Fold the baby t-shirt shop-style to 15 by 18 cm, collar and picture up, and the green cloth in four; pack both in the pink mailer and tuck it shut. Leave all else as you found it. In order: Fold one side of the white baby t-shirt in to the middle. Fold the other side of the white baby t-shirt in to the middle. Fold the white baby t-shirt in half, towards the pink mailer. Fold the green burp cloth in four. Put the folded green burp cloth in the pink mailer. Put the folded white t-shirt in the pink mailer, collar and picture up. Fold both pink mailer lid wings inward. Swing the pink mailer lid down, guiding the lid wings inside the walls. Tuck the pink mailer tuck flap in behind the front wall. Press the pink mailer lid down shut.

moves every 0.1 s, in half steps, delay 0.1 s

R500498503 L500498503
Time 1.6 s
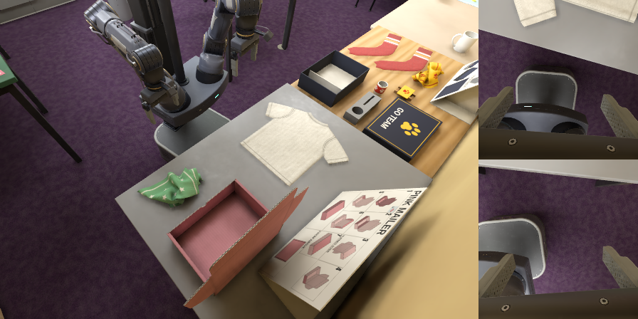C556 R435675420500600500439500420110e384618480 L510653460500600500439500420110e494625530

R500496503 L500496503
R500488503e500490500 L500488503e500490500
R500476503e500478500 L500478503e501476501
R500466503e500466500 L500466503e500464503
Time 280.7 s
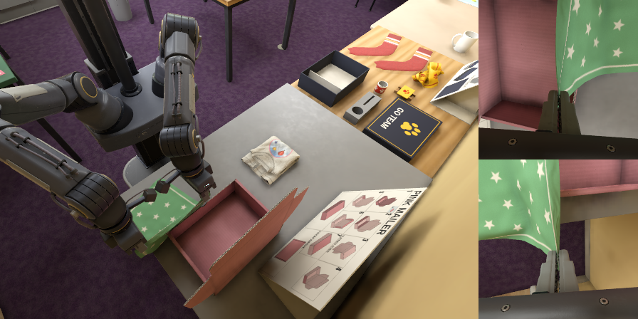C556 R441668293515597482565477428003e365596342 L480668328517597485435523572002e464594414

R503496500494500497500
L500498503497500497500
hold
hold
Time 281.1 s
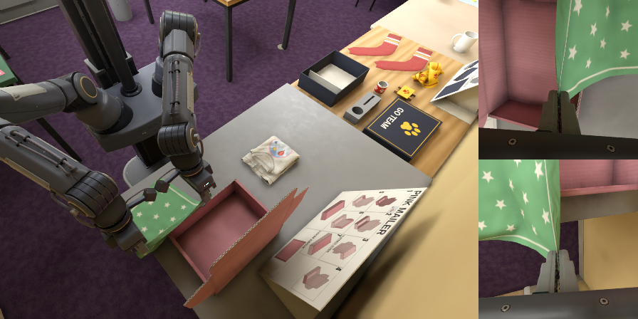C556 R442668292517596478565473429003e364595342 L480668328520596481435527571002e463592415

hold
hold
hold
hold
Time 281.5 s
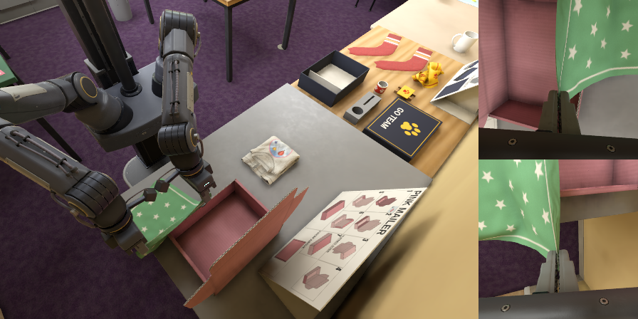C556 R442668292517596478565473429003e364595342 L480668328520596481435527571002e463592415

hold
hold
R493490510 L496492510
R486482520500500500500 L489482520501500501500
R476468533501500501500 L478468534
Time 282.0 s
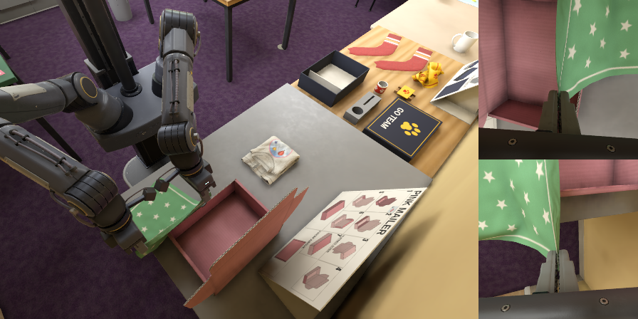C556 R441667293517596478565473429003e364595342 L480667328520596481435527571002e463592416

R469458543e471472524 L470458546501500501500
R464450551501500501500 L463450553
R458446557503500503500 L460444556501500501500
R460446556 L461446554504500501500
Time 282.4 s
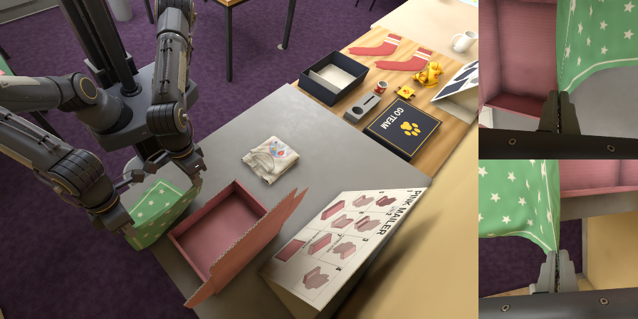C556 R435658302516597479565474429003e358588348 L473659337519596482435526571002e461583423

R461450551 L461450551
R462454547501500501500 L462454547503500503500
R464458543503500503500 L464458543
R467458540 L465460541501500501500
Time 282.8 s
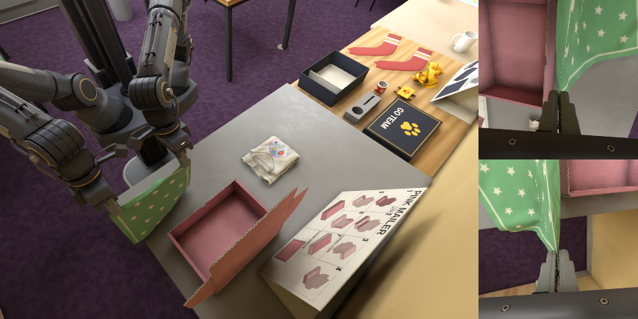C556 R426648312515597481566476429003e351579359 L465649347517597484435524572002e459575432

R467460540501500501500 L467460540501500501500
R467460540501500501500 L467460540501500501500
R467462540503500503500 L468462539503500503500
R469464537 L469466537
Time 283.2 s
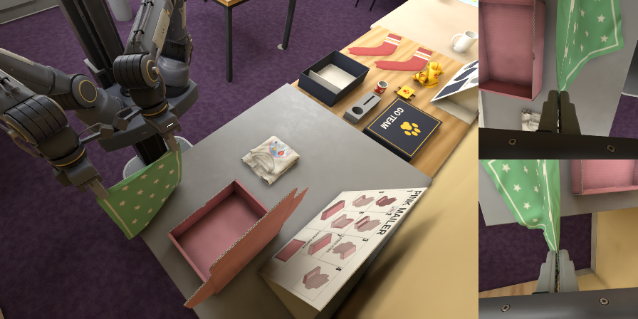C556 R420641319514597482566477428003e347572371 L458641355517597485435523572002e457570440

R472466534501500501500 L472468534
R472468531 L474470533
R472470531 L474468533
R474470533 L474470533501500501500
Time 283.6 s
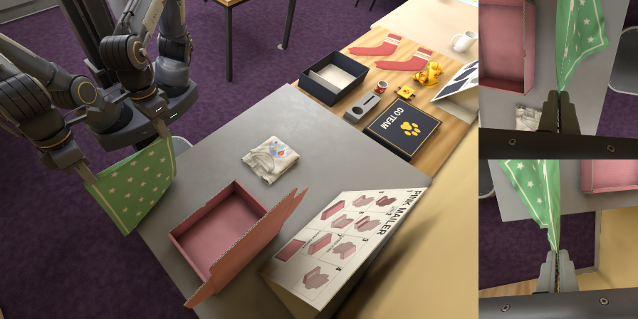C556 R414635325513598483566479428003e346566384 L453635360516598485434521572002e456566446

R475470531 L475472531
R476472530 L476472527
R476474527e525484563 L478474529
R479476524e523490553 L481476526
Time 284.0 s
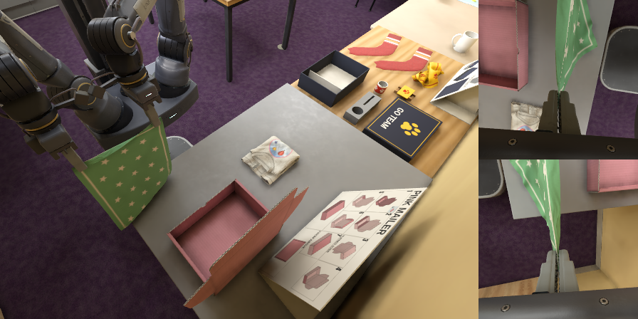C556 R409629332513598483566479428003e350561399 L447629367515598486434520573002e455564451

R483480520e516494541 L485480521
R489486517e510496527 L489486514
R492490511e506498517 L492490511
Re503500508
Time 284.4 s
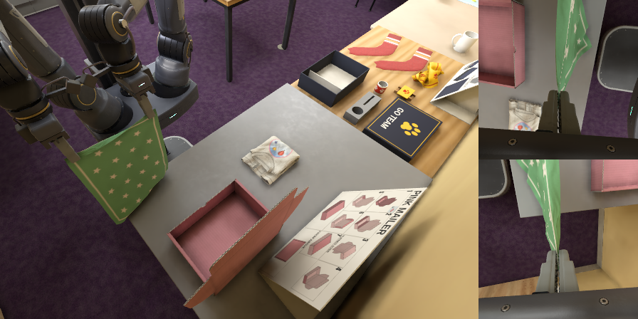C556 R405625335513598483566479428003e353559408 L444625370515598486434520573002e454563454

hold
R500498503
R500498503500500500500
hold
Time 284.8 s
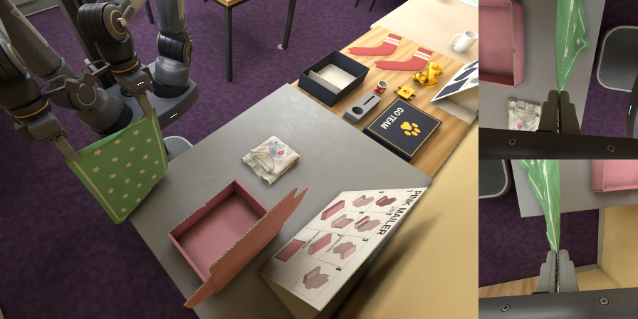C556 R405625335513598483566479428003e354559410 L444625371515598486434520573002e454563455

hold
hold
hold
hold
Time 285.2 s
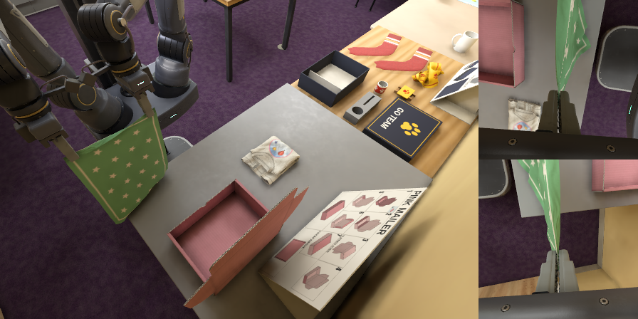C556 R405625335513598483566479428003e353559409 L444625371515598486434520573002e454563454

hold
hold
hold
hold
hold
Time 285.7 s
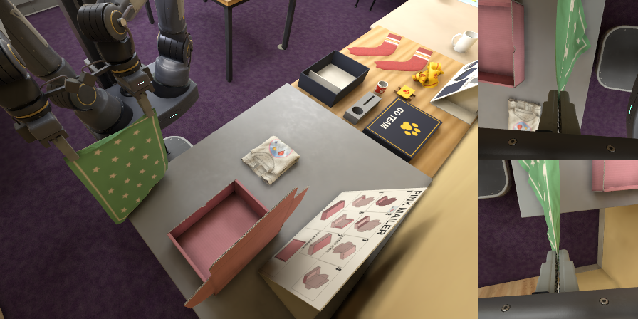C556 R405625335513598483566479428003e353559409 L444625370515598486434520573002e454563454

hold
R499494504 L497494506
R496490507 L496490507
R493484510 L494484509
R492480511 L493482510
R492478511 L492480511
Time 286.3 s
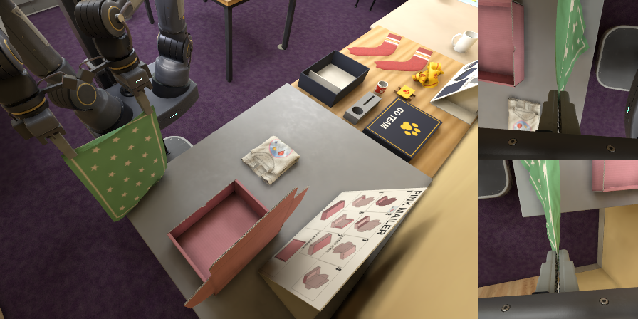C556 R404623336513598483566479428003e354559411 L443623371515598486434520573002e454562455

R492480511 L492478511
R493482510 L493482510
R496488507 L494486509
R499492504
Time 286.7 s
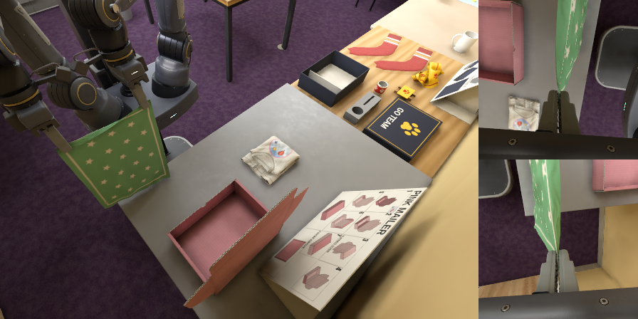C556 R403619338513598483566479428003e354559414 L441620373515598486434520573002e453562456

hold
hold
hold
hold
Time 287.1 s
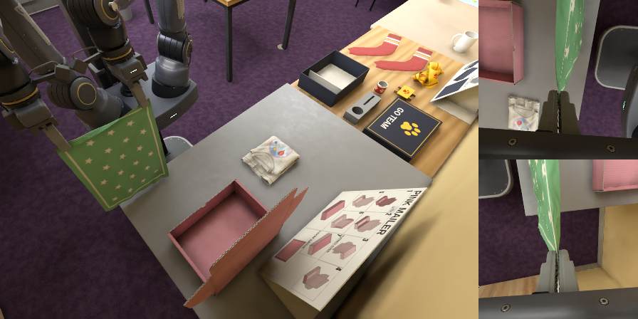C556 R403619338513598483566479428003e354559415 L441619373515598486434520573002e453562457

hold
hold
hold
hold
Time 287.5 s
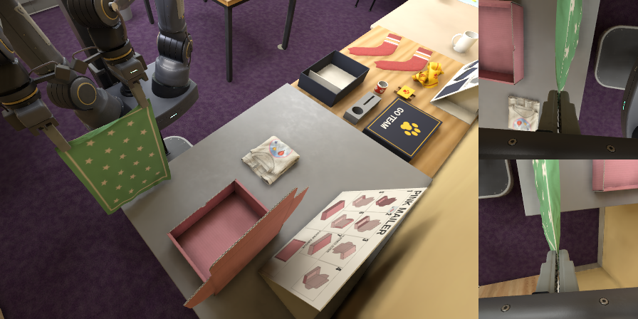C556 R403619338513598483566479428003e354559415 L441619373515598486434520573002e453562457

hold
hold
hold
hold
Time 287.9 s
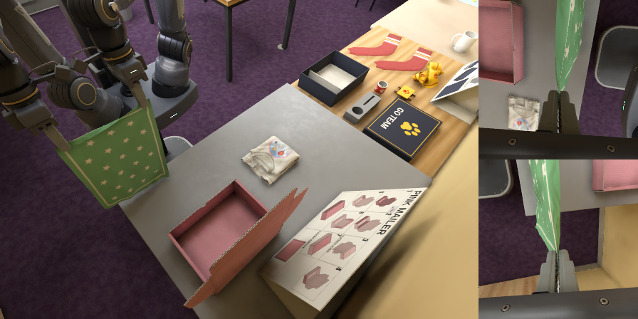C556 R403619338513598483566479428003e354559415 L441619373515598486434520573002e453562457

hold
hold
hold
hold
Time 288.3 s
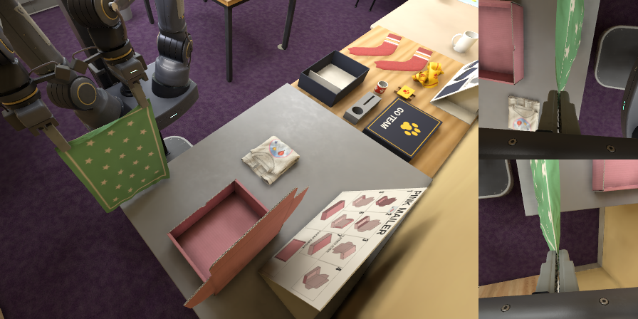C556 R403619338513598483566479428003e354559415 L441619373515598486434520573002e453562457

hold
hold
hold
hold
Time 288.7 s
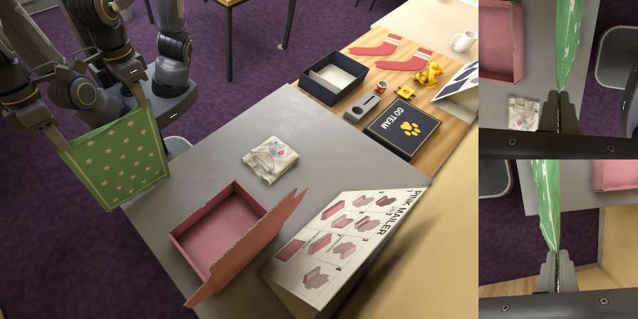C556 R403619338513598483566479428003e354559415 L441619373515598486434520573002e453562457

hold
hold
hold
hold
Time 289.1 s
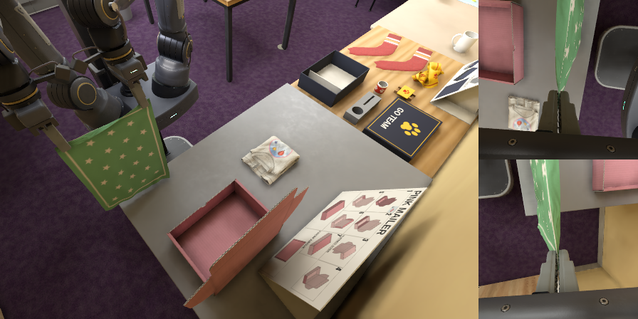C556 R403619338513598483566479428003e354559415 L441619373515598486434520573002e453562457

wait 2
R499500504 L499498504
R494500506 L494498506
R492500509 L492498509
R490502510 L490498510
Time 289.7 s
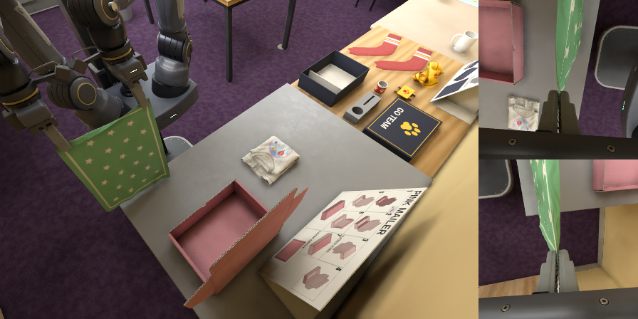C556 R402619338513598483566479428003e355559415 L441619373515598486434520573002e453562457

R489504511 L489500511
R487504513 L487500513
R487504513 L486498512
R490506513 L489498511
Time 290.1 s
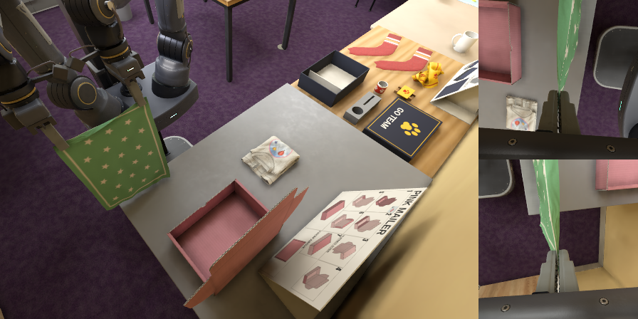C556 R401620340513598483566479428003e355559418 L439619375515598486434520572002e453561458

R493508510 L492500509
R494506506 L494500506
R496508504 L496502504
R499510504e506498503 L500506503
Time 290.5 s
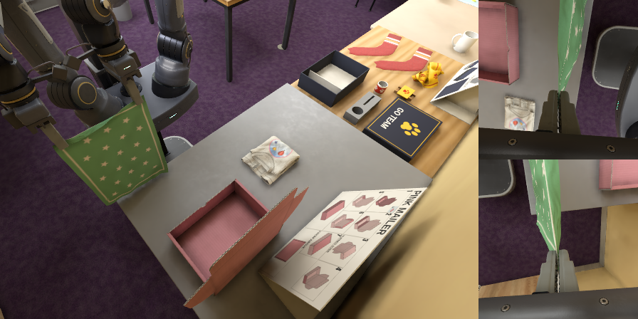C556 R399621341513598483566479428003e355560421 L437619376515598486434520573002e452561459

R501512501e507498501 L501512501
R501514501 L503516503
R501514501 L501516501
R503512500 L503514500
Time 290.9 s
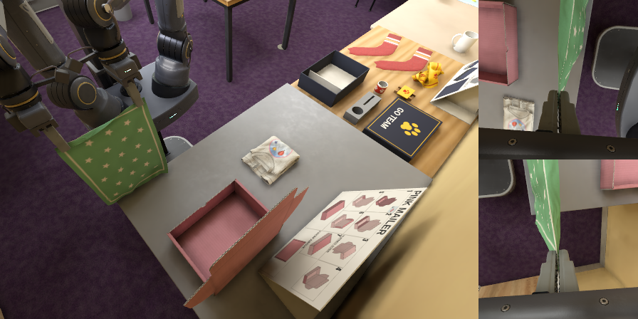C556 R399624341513598483566479428003e356559421 L437622376515598486434520573002e453561459

R506510497 L506512497
R507510493 L508510494
R513508487501500501500 L513508487
R517506483 L517506483501500501500
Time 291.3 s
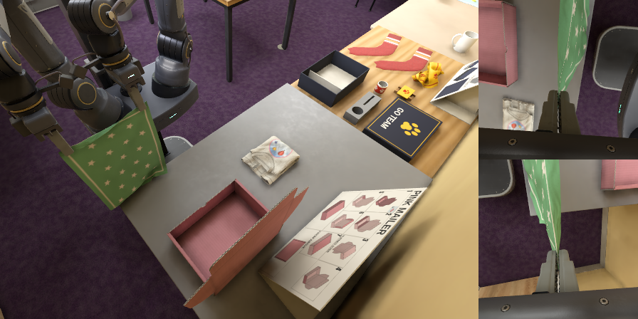C556 R400627340513598483566479428003e356559419 L438624375515598486434520573002e453561458

R520506480 L520506480
R520508480500500500500 L520508480
R521510481501500501500 L520512480501500501500
R522514480 L522516480
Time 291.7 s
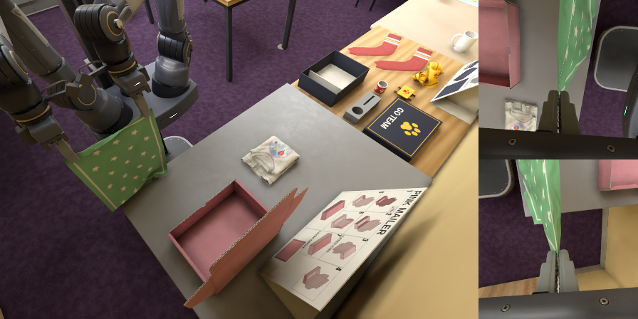C556 R403629336512598485566481428003e353559410 L441626371514598487434519573002e454563454

R524518476501500501500 L524520478501500501500
R522520477501500501500 L522520477501500501500
R518518481501500501500 L518516481503500503500
R514512488501500501500 L511512489
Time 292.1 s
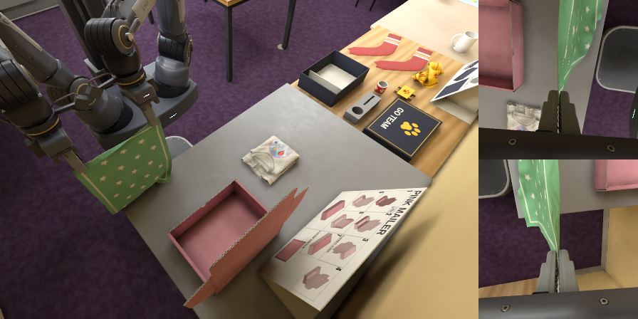C556 R408633331511598486567483427002e349562396 L446630366513598489434517573002e455565449

R507504496 L506504497
hold
R499498504499500501500
hold
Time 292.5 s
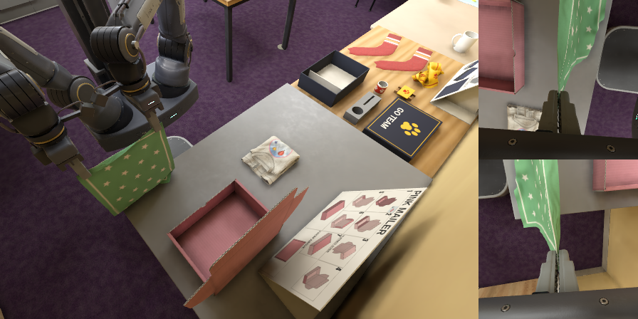C556 R410634329510599487567484427002e347564389 L448632364512599490434516573002e455566447

hold
hold
hold
hold
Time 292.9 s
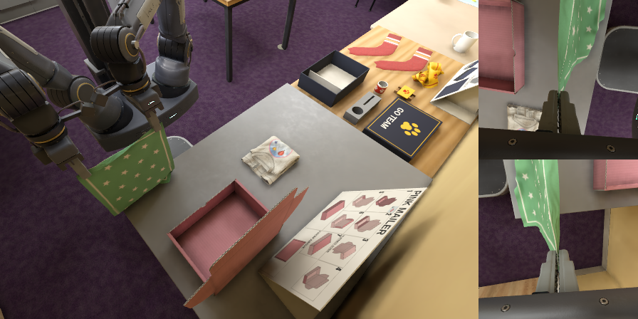C556 R410634329509599487567484427002e347564389 L448632364512599490434516573002e455566447

hold
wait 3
R504482501 L506484500
R510468498 L511468497
R515454493500500500500 L515454493
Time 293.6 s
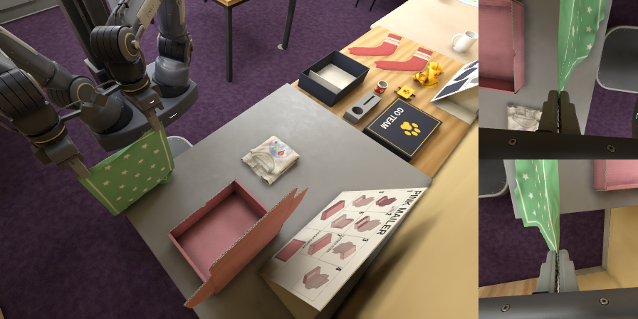C556 R410633329509599487567484427002e347564389 L448631364512599490434516573002e455566447

R517450488e491518455 L517450488
R520456483501500501500e492526439 L520456483501500501500
R522468477 L524466478
R527476476501500501500 L525476477501500501500
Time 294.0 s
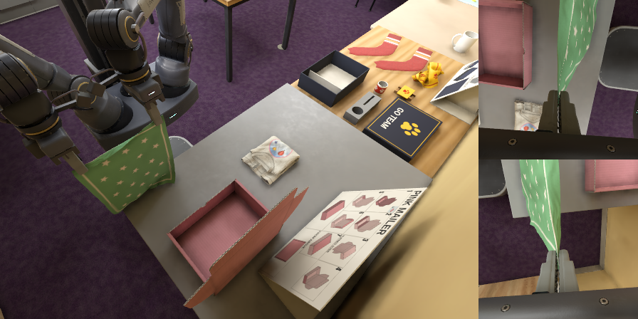C556 R413624326509599487567485427002e346567381 L451622361512599490434515573002e456567444

R525482477501500501500 L525482477501500501500
R522488480 L521490478
R518494481 L520496483
R517498483 L518500484
